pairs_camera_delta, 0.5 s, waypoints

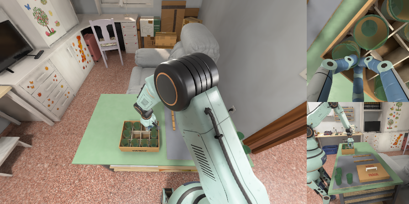R -20 164 766, 12 59 80, -96 27 -5, 0, tips 0 -9 147, 2 5 144, -5 4 146. Base. Camera 1567, 0 -64 -77

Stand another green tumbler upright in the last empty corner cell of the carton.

position x=+1 y=+1 z=+1 rotation rx=-0.1 ry=+0.0 rz=+0.0 grip=+13 thumb thumb_x=+0 thumb_y=-6 thumb_z=-1 index index_x=+9 index_y=+3 index_z=+2 middle middle_x=-8 middle_y=+4 middle_z=+0 | base forward=+0 left=+0 turn_left=+0.0
